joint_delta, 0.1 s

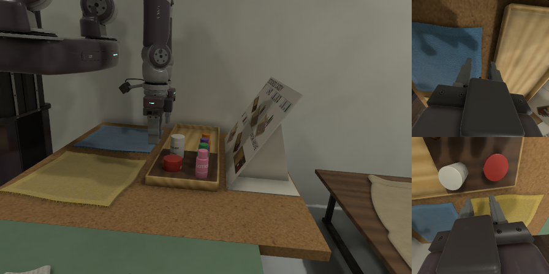R joints -26 29 48 103 -6 0 29, 311 -68 879, 0 0 -100, 5 -100 0, 40. L joints 11 5 89 85 138 -1 -65, 268 234 852, 0 2 -100, 99 -10 0, 40. Torso joints 810. Base. Camera 471 -805 1134, -2 95 -31, 100 5 8

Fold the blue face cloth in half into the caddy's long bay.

R471499514489469499464500 L517511513491515514523500 B500500500
